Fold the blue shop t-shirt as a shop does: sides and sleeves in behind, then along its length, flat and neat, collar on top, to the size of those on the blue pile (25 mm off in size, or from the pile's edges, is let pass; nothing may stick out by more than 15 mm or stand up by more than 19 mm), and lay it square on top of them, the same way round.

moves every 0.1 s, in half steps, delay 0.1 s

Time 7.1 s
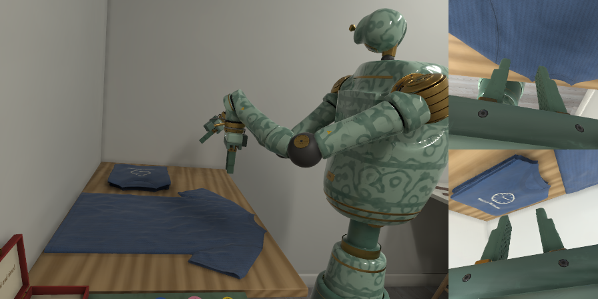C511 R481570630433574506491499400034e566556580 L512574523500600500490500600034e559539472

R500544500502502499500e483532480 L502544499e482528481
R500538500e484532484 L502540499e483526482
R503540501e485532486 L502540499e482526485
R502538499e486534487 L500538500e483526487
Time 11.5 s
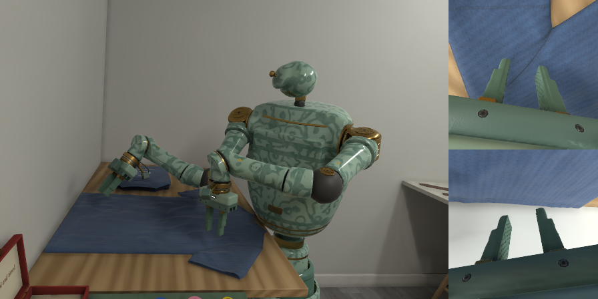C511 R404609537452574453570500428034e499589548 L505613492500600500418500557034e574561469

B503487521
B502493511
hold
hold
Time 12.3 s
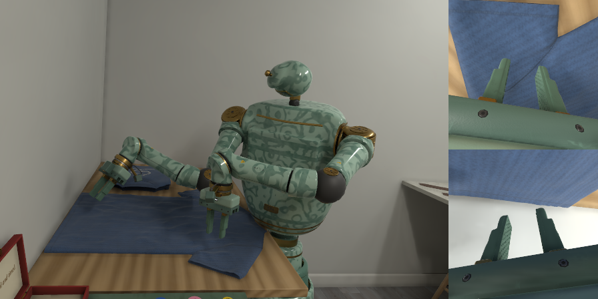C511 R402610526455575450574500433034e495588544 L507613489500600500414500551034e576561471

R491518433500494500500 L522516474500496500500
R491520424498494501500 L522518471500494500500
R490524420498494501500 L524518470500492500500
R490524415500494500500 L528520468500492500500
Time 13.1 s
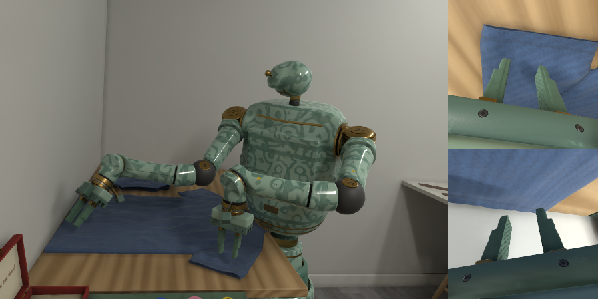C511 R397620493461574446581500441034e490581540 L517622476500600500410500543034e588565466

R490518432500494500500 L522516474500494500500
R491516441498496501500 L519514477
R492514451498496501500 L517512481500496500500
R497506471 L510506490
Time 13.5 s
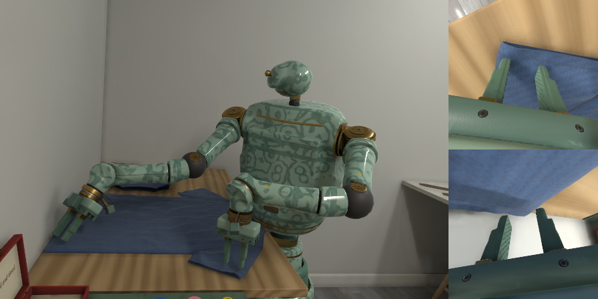C511 R395624478462574445583500444034e481575541 L522626470500600500408500540034e594567465

hold
hold
R501500502
hold
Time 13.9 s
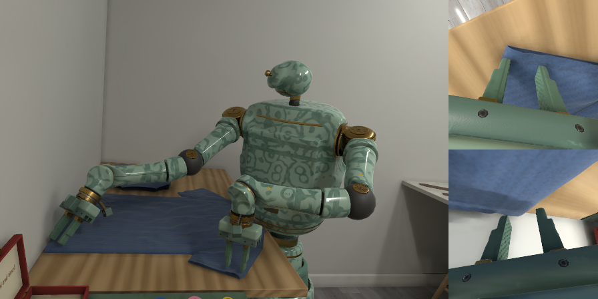C511 R395624476463574444583500444034e478573542 L523626469500600501408500539034e595568465

hold
R501502502 L501502502
R501510502 L499510503
R498516501 L499516503497498499500
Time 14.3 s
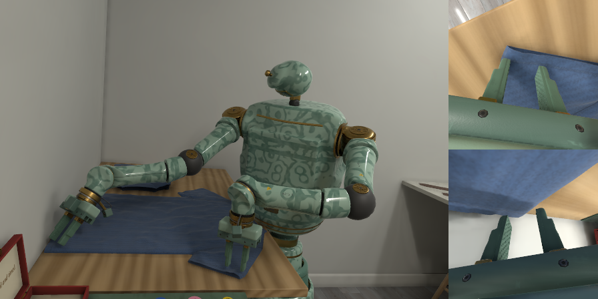C511 R395625476463574444583500444034e478573542 L523627469500600500408500539034e595568465

R497516499 L498516504
R500512500 L498512504
R501508502 L501508502
R501506502 L500506500
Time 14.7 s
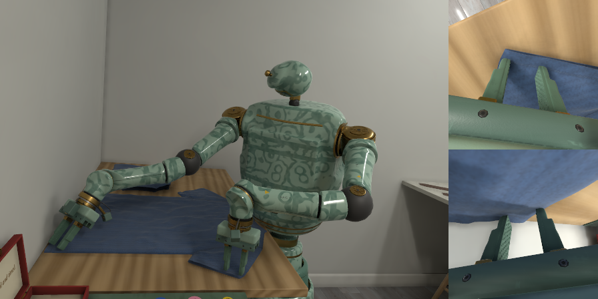C511 R395628476463574444583500444034e476573543 L522630470500600499408500538034e594570466

R501508502 L500506500
L500506500
R501506502
hold
hold
hold
hold
L500504500
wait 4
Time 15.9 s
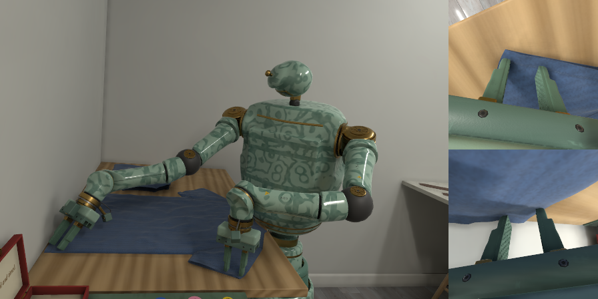C511 R395628476462574444583500444034e476574544 L522630470500600499408500538034e594570466

hold
R501506502502500499495 L500504500500500500494
hold
L500506500
hold
R500506500502500499495 L500504500502500499495
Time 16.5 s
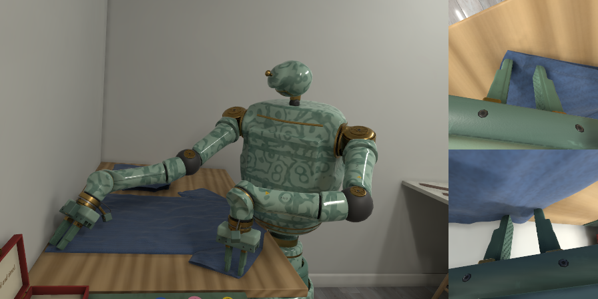C511 R395628476462574444583500444029e476574544 L522630470500600499408500538029e594570466

hold
hold
L500506500
R502506499501500497495 L500506500499500498495
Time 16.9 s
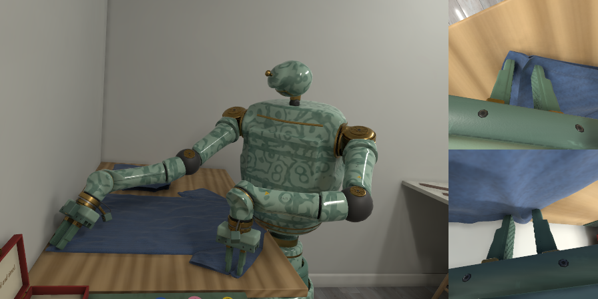C511 R395628476462574444583500444024e476573544 L522630470500600500408500538024e594570466

hold
hold
hold
R502506499500498500494 L502504499500500500495
hold
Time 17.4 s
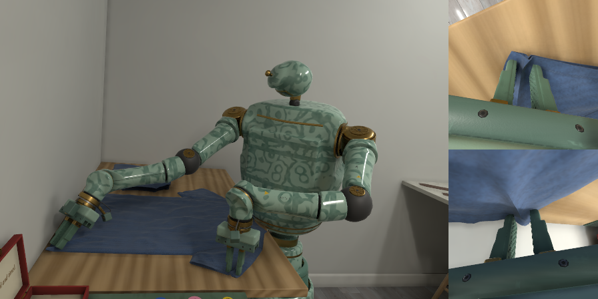C511 R395628476463574444583500444019e475573544 L522630470500600499408500538019e594570466

R503506501502500499500 L502506499
hold
R502508499500500500496 L502506499500500500495
hold
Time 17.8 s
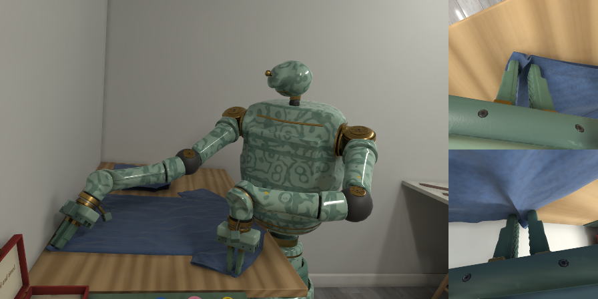C511 R395628476463574444583500444013e476573544 L522630470500600499408500539015e594570466

R502506499
hold
R502508499502500499497 L502506499501500497497
hold
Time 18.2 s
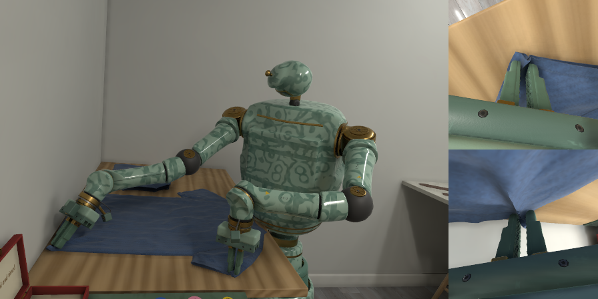C511 R395628476462574444583500444003e476573544 L522630470499600499408500539005e594570466

R500506500
hold
R502506499502500499495
hold
L502504499
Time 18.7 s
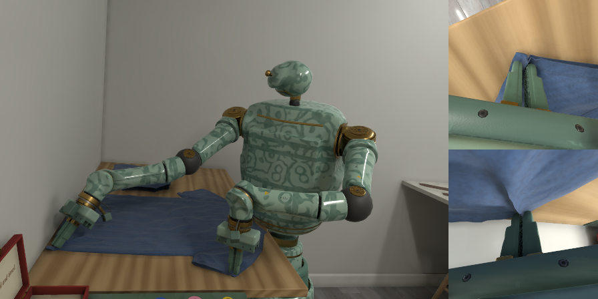C511 R395628476462574444583500444002e476573544 L522630470500600500408500539005e594570466

hold
L502506499
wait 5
R501508502
hold
R502506499
hold
hold
hold
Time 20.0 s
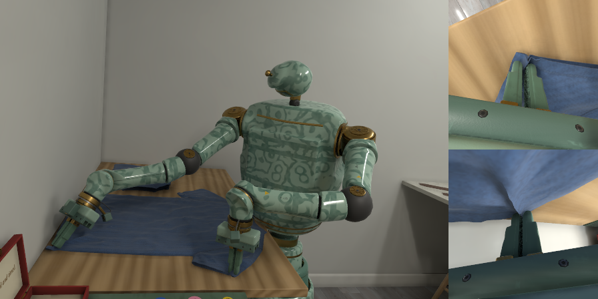C511 R395628476462574444583500444002e476573544 L522630470500600500408500539005e594570466

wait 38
R501506502 L502494503
R501502502 L501484506
R501500502 L500474507
R501498502 L499468510
R501494502 L497462511
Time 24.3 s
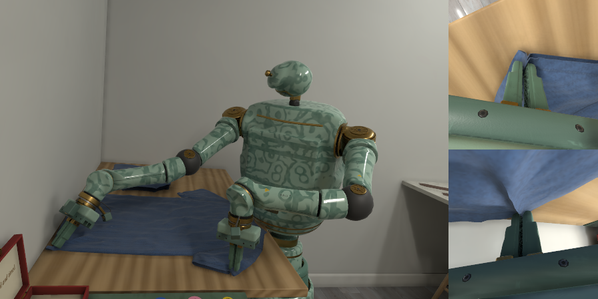C511 R395628476463574444583500444002e476573543 L522627471500600500408500539005e594568465

R501492502 L498460513
R501490502 L498460517
R501490502 L499458522
R501490502 L498456524
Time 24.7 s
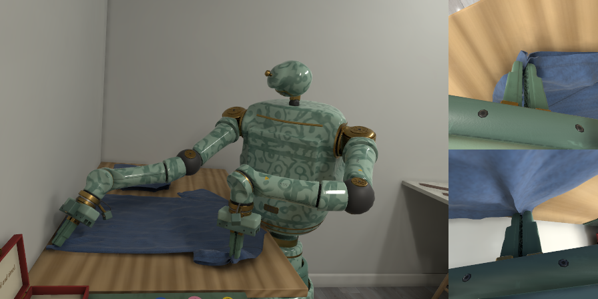C511 R395627476463575445583500444002e477573543 L521619473500600500408500539005e593563464

R501490502 L495458528
R499490503500498500500 L495458531
R500490504 L494458534
R500490504 L494460534
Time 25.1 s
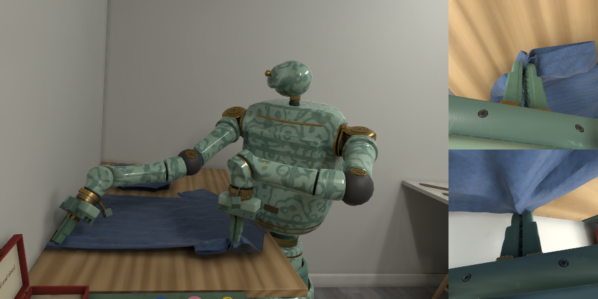C511 R395625477463575444583500445002e478573542 L520610479500600500408500539005e590557463

R502490503 L495464535
R500488504 L494466538e481480504
R500490504 L493466539
R498490504 L493468539
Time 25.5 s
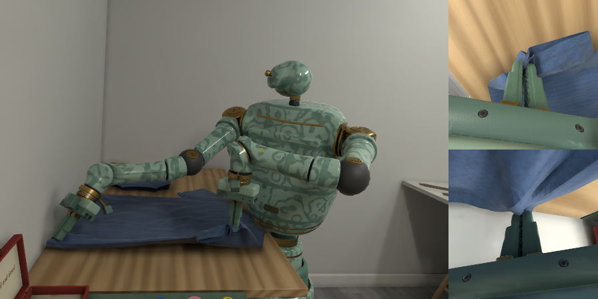C511 R395623477463575444584500445002e479573541 L519602487500600500408500539005e587551463

R499492503 L494470538
R500492504 L495472535
R500492504 L494474534
R500492504 L496478533
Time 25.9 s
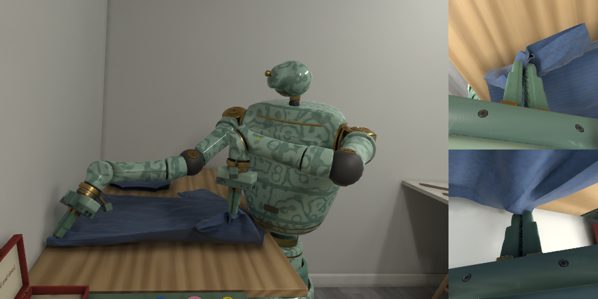C511 R395621478463575444584500445002e479573541 L517595495500600500408500539005e582545464

R501492502 L497480530
R501494502 L496482525
R499494503 L497484523
L499490514
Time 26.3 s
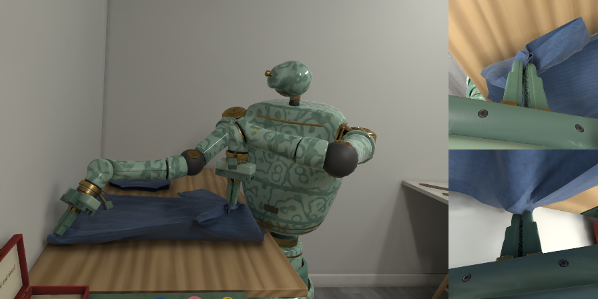C511 R394620479463575444584500445002e480572541 L516591501500600500408500539005e579541466

hold
hold
hold
R501498502
hold
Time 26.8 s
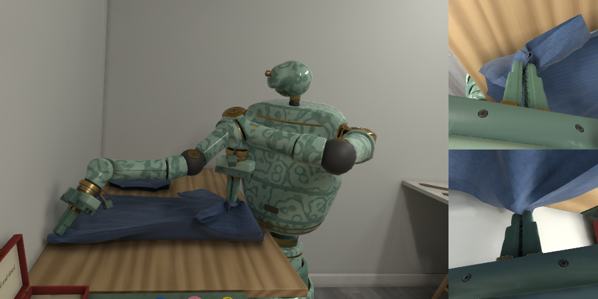C511 R394620479463575444583500445002e480572541 L516590503500600500408500539005e578540466

hold
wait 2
B496496501
B489488501
B480480500
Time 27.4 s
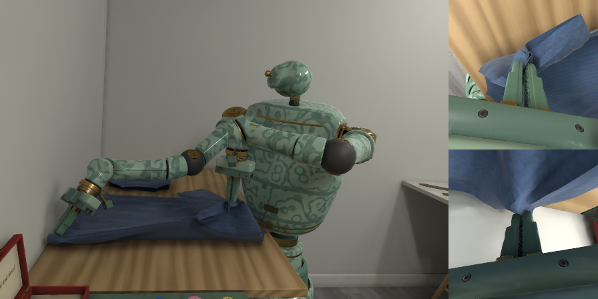C511 R394620479463575445584500445002e480573541 L516590503500600500408500539005e578540467

B473474499
B469470500
B468468500
B470470500
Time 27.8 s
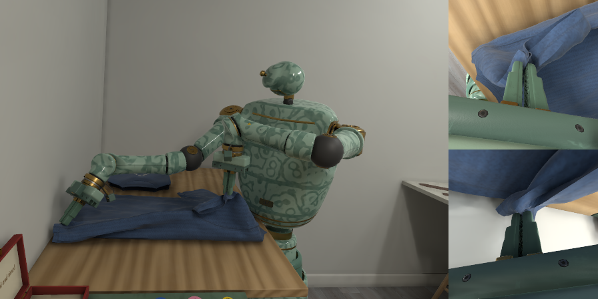C511 R391619497463575444584500445002e477572556 L512590520500600500408500538005e575540482

B475475500
B481482500
B489490500
hold
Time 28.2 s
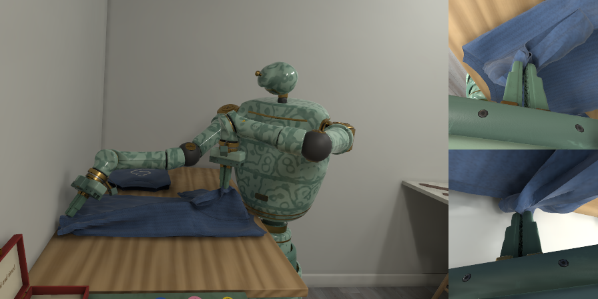C511 R388619511463574444584500445002e474573571 L510590534500600500408500539005e572540497

hold
hold
hold
hold
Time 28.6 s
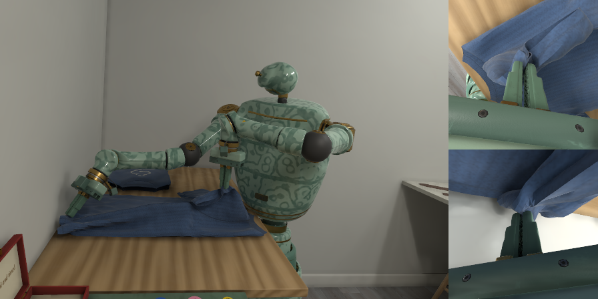C511 R388620510463575444584500445002e474573572 L510590534500600500408500539005e572540498

hold
hold
hold
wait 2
L501500502
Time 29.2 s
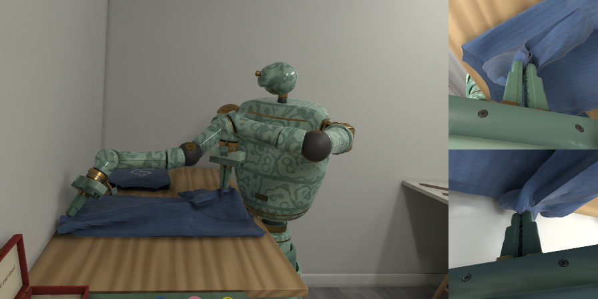C511 R388619511463575444584500445002e474573572 L510590534500600500408500539005e572540498

L499504510
L497506518
L495510524
R501500502 L494512526
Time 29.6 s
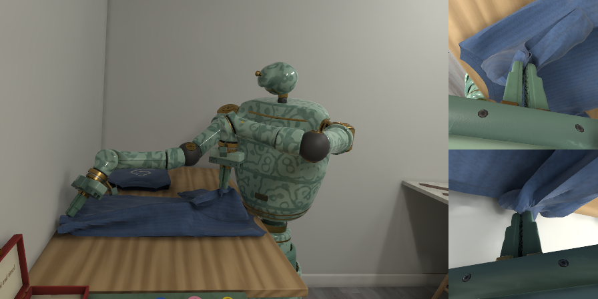C511 R388619511463575444584500445002e474573572 L509591537500600500408500538005e571540499

L495514531
L494514534
R499498503 L494516534
L495518535
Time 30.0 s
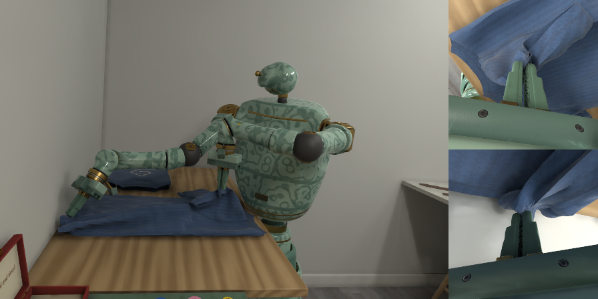C511 R388620511463575444584500445002e474573572 L508594543500600500408500539005e567541501

R499500503 L493520536
L493522536
L493526536e481524518
L493528536e481528518
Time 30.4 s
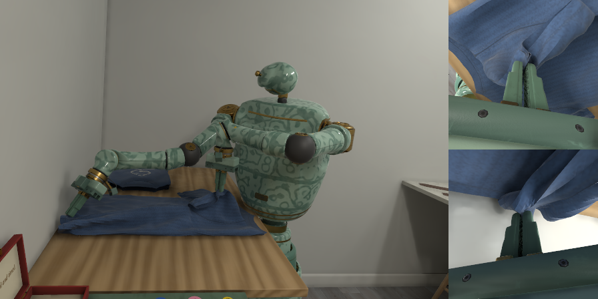C511 R388620511463575444584500445002e474573573 L506599550500600500408500539005e562544505

R499500503 L495530535
L496530533
L495530531
R501498502 L497532530
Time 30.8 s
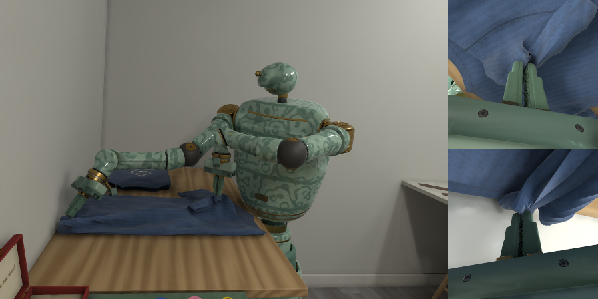C511 R388620511463575444584500445002e474573573 L504606558500600500408500538005e558549509

L496534525
R501500502 L497534523
L498532520
R499498503498502501500 L497530518
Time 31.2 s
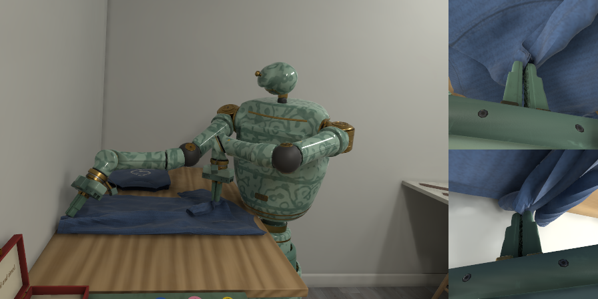C511 R388620512463575444584500445002e474573573 L504613563500600500408501539005e555554513

L498530517e496530514
R501500502500500500500 L499526514
L498522513501500502500
L499520510
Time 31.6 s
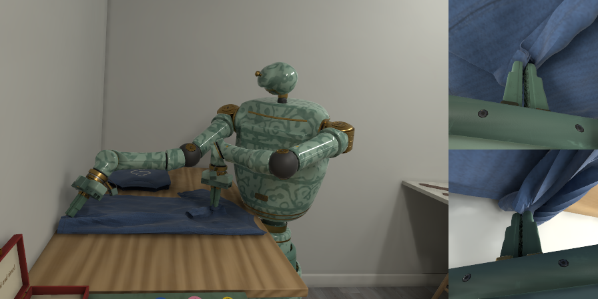C511 R388620512463574444583500445002e474573572 L503620566500600500408500539005e554559516

R498498501 L501512506
hold
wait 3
R503498501
hold
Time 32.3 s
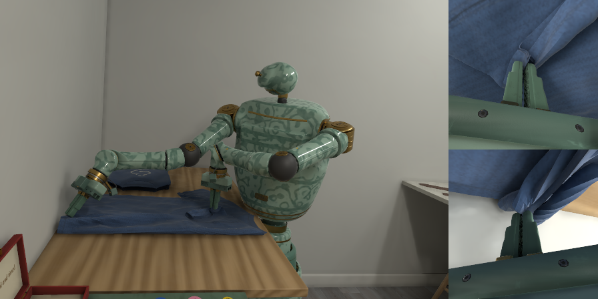C511 R388620512463574444583500445002e474573573 L503622567500600500408500539005e554562517

hold
hold
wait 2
R502496499 L501490495499500498500
R501496497497500499500 L503482489497500499500
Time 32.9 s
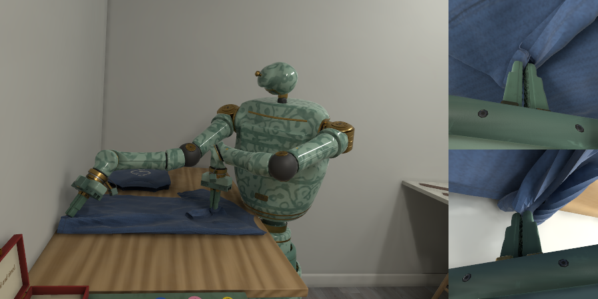C511 R388620512463574444583500445002e474573573 L503622567500600500408500539005e554562517

R501496495496500500500 L504476486496500500500
R501496495496500500500 L504474484
R503496494496500500500 L505472481496500498500
R503496494495500499500 L504470479496500498500
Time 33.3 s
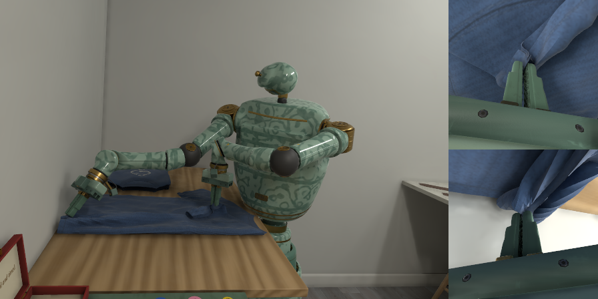C511 R388620511463573442583498445002e474573572 L503617564500600498408501539005e554557515

R501498495 L505466476495500499500
R500496493495500499500 L506466474495500499500
R502496492495500499500 L506466471495500499500
R504496491495500499500 L507466468495500499500e509476488
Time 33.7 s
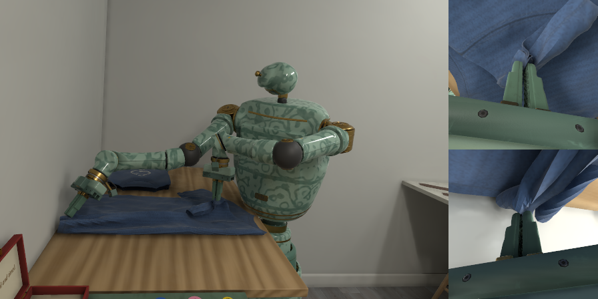C511 R388619509464571440583495445002e474573572 L504610558501600494408503538005e555551512

R502496492495500499500 L508466465495500499500
R502496492495500499500 L508466465495500499500
R502496492493500500500 L507468461495500499500
R503498489493500500500 L508470458495500499500
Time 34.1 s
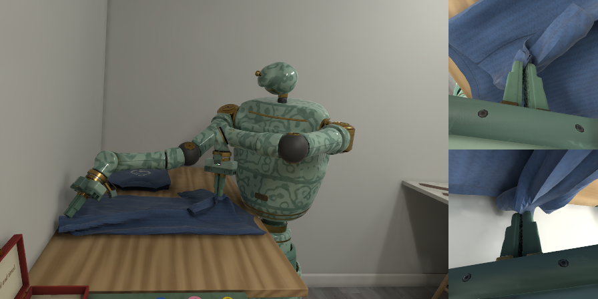C511 R389619507465569437583492445002e473572573 L506603551502599490408506538005e558545508

R503498489495500499500 L510474457493500500500
R502496492495500499500 L510478457492500498500
R502498492495500499500 L509482456494500497500
R502500492495500499500 L508484454495500499500
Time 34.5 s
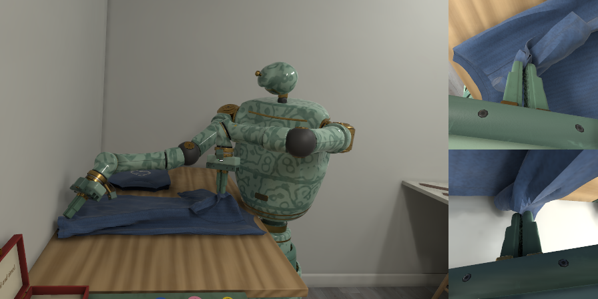C511 R389618505465567434583489445002e473572573 L508597541503599485408509538005e562539505

R502498492493500500500 L510490453495500499500e524498481
R502498492 L512494456495500499500e521504485
R504500491495500499500 L510498457495500499500
R502498492495500499500 L508500458495500499500
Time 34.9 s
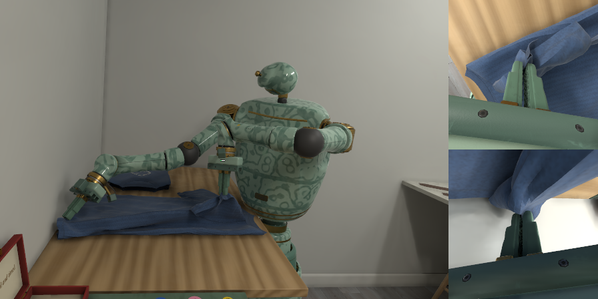C511 R390619503466564431583487446002e472572573 L510595531504598482408511538005e567538501

R501500495495500499500 L507504461495500499500
R501500495 L508504463493500500500
R503500494496500500500 L508504465
R503498494496500500500 L507504468496500500500
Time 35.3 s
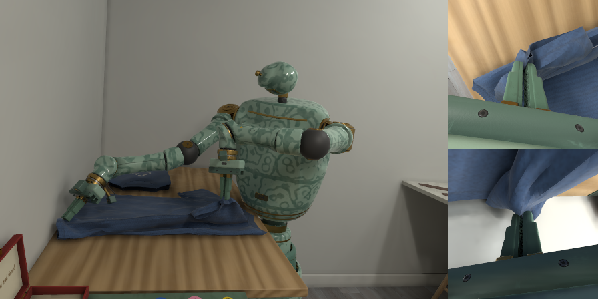C511 R390619501466562429583484446002e472572573 L512596523505597478408513537005e571538499

R501500495496500500500 L506504471
R501500497497500499500 L506504478497500499500
L503502489
L502500496
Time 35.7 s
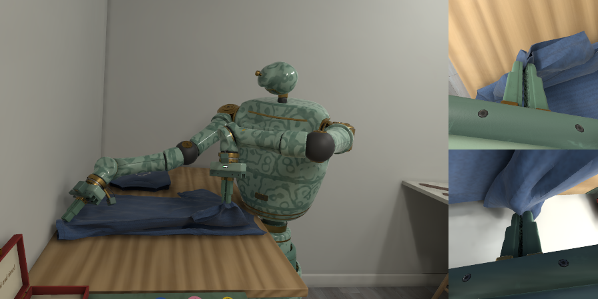C511 R390619500466560428583483447002e471572574 L513597517505597476408514537005e574539497

R500498500
hold
hold
hold
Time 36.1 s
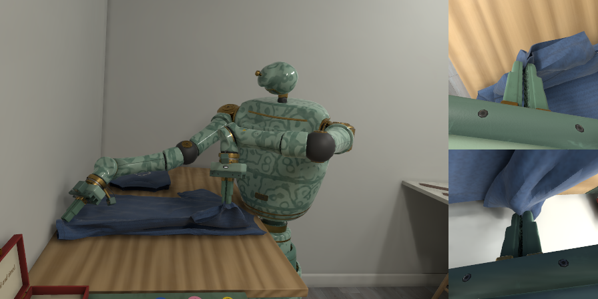C511 R390619500466560428583483447002e471572574 L513598517505597476408514537005e574540497

hold
L501498502
hold
L499498503
hold
L501498502
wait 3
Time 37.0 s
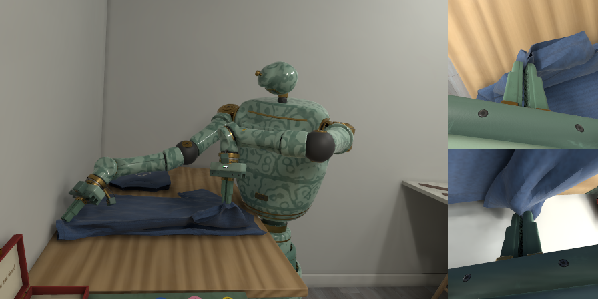C511 R390619500466560428583483447002e471572574 L513597517505597476408514537005e574539497

L502498499
R502494499 L502494492
R502492496497500499500 L504492484503500501500
R502490496 L506488478505500501500
R501490497 L506488474507500500500
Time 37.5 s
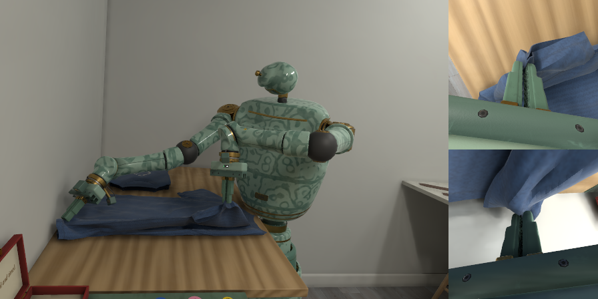C511 R390618499466560427583482447002e471571573 L513596514505597477408513537005e575539496

R501488495 L506486471505500501500
R501488495 L507488468505500501500e523510489
R501488495497500499500 L508488465507500500500
R501490495 L508490463507500500500
